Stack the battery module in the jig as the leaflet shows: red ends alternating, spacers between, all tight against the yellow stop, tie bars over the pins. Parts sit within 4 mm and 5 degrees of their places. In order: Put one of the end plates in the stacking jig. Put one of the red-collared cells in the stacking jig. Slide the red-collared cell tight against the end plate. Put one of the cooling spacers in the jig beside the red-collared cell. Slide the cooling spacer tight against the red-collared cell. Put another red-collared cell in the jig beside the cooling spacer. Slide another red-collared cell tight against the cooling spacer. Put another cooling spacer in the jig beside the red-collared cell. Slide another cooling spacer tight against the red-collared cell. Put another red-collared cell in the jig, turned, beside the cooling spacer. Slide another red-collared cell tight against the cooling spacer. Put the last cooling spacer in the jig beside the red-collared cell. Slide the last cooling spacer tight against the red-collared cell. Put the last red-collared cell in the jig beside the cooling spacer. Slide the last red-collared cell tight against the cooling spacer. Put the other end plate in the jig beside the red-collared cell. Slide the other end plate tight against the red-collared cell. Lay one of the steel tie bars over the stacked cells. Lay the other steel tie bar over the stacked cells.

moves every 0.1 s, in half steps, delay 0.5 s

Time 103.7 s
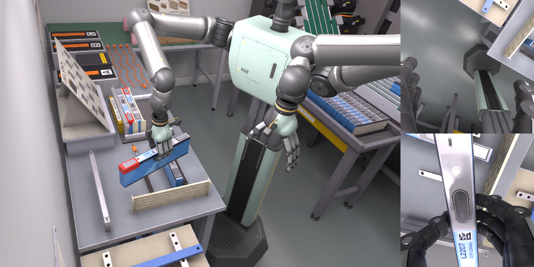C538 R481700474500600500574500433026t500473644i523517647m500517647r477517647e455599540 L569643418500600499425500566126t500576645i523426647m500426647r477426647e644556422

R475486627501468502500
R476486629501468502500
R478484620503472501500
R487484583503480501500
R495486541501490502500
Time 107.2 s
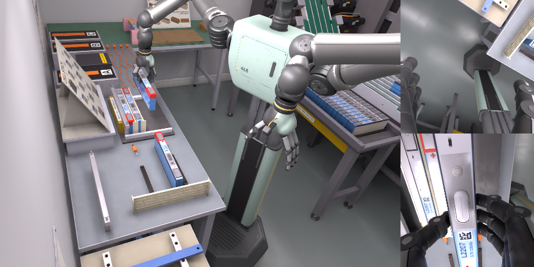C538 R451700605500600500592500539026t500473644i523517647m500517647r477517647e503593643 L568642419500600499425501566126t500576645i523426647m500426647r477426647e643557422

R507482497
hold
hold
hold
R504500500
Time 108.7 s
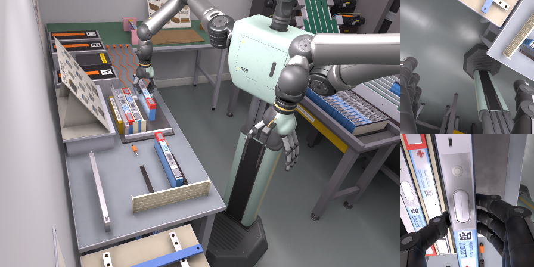C538 R451720605500600500592500539025t500473644i523517647m500517647r477517647e495599640 L568642419500600499425501566126t500576645i523426647m500426647r477426647e643557422

hold
hold
hold
R501494497499500498500
R501504497498500496500
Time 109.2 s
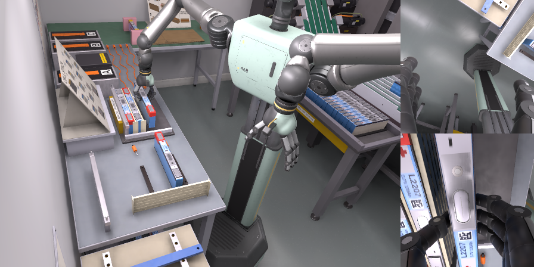C538 R452728605500600500592500539025t500473644i523517647m500517647r477517647e491602638 L568642419500600499425501566126t500576645i523426647m500426647r477426647e643557422

R503510497498500496500
R504510500
R504508500e494512496
R504504500501500502500
R506496500
R504488500
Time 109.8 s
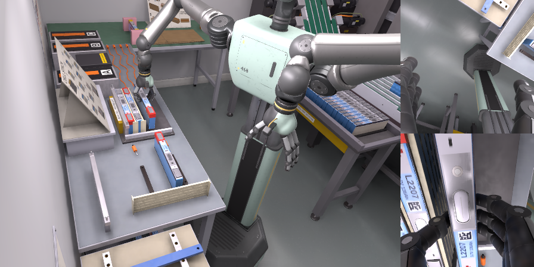C538 R451731604502600499592498539025t500473644i523517647m500517647r477517647e488603636 L568642419500600499425501566126t500576645i523426647m500426647r477426647e643557422

hold
hold
R504496498t500518494i500489496m500490497r500491497
Rt500501500i500499500m500499500r500499500
R506494500499500503500t500499500i500501500m500501500r500501500
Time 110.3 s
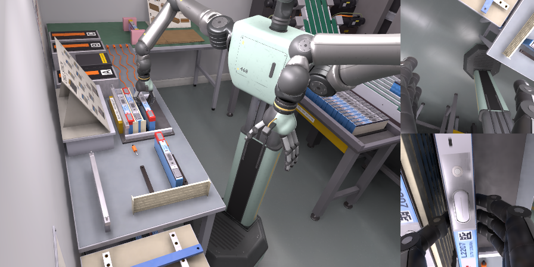C538 R451736604503600500592497539025t500473644i523517647m500517647r477517647e486606635 L568642419500600499425501566126t500576645i523426647m500426647r477426647e643557422

hold
R504496500t500500499i500501500m500501500r500501500
R503494501i500501500m500501500r500501500
R503478501501500502500t500496500i500505500m500505500r500505500
R505462502499502503500t500494500i500508499m500509500r500509500
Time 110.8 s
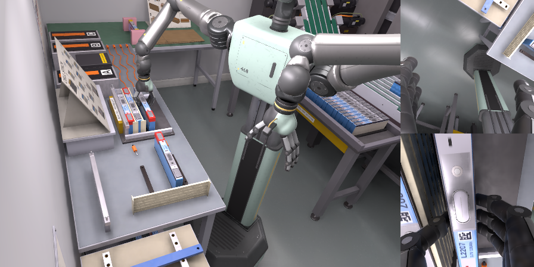C538 R451736604502600500592498539028t500472645i523517648m500518647r477518647e486606635 L569642419500600499425501566126t500576645i523426647m500426647r477426647e643557422

R513458510499516503500i500510499m500509500r500509500
R522462521498530501500t500497500i500507499
R530476531497548499500t500500501e546490527
R538492539495560498500t500502501i500501500
R538500540494564500500
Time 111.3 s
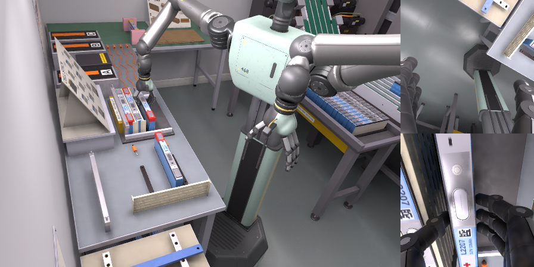C538 R451733604501600499592500539034t500469644i523521648m500521647r477521647e489603637 L568643419500600499425501566126t500576645i523426647m500426647r477426647e643557422

R538500540494564500500t500503500
R533504534494564500500t500503500e550502521
R525514524494564502500e539514516
R514526512494566502500e524524512
R503536503494564502500e512534508
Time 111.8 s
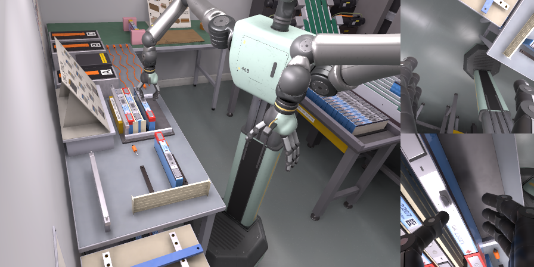C538 R458727611500600496600500500044t500466645i523529647m500528647r477529647e501600643 L569642419500600499425501566126t500576645i523426647m500426647r477426647e643557422

R496540500497564503500e507538506
R493542499498564505500e504538505
R494548496497560503500e496544502
R491554495497552503500e488546496
R485550491499530503500
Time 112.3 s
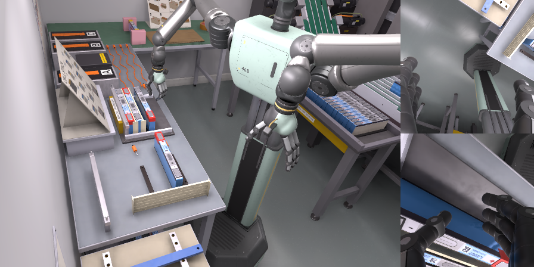C538 R464731618495600492582500442042t500469645i523529647m500529647r477529647e510604647 L569642419500600499425501566126t500576645i523426647m500426647r477426647e643557422

R478538490
R474522489
R476504488
R472496485499500503500
R467496483
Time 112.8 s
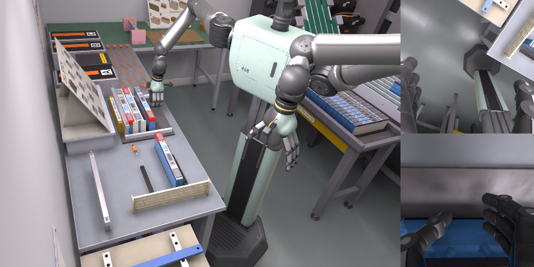C538 R462745617488599494541500409041t500469645i523529647m500529647r477529647e507616647 L568643419500600499425501566126t500576645i523426647m500426647r477426647e643557422

R470496484r500500499
R472496485e486508493
R481496491
hold
hold
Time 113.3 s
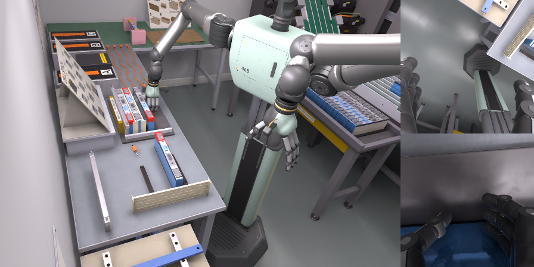C538 R455750614488599494540500408041t500469645i523529647m500529647r477529647e500618643 L569642419500600499425501566126t500576645i523426647m500426647r477426647e643557422

hold
R506486500t500502500i500498500m500497500
R519472505t500506500i500494500m500494500r500495501
R523442508502502495500t500509500i500491500r500492501
R520414507504500490500t500506500i500495500m500494500r500490501
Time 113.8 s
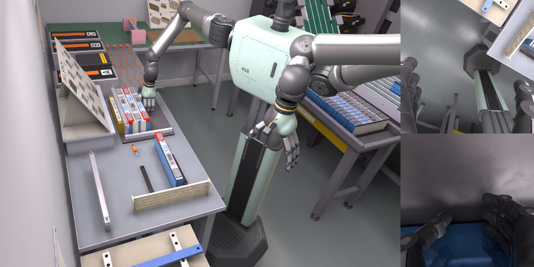C538 R452750612488599494540500408041t500469645i523529647m500529647r477529646e498619642 L569642419500600499425501566126t500576645i523426647m500426647r477426647e643557422

R512398504505500487500t500506500i500494500m500494500r500495500e524462512 Le500498500
R508396494507500486500t500503500i500499500m500498500e515468505
R514416460505500487500t500509497i500495498m500495498r500495498e492480497 Le498496501
R522444424502500490500t500502500i500498500m500498500r500497500e476494490
R531470398t500505498i500497499m500497499r500497499e457508481
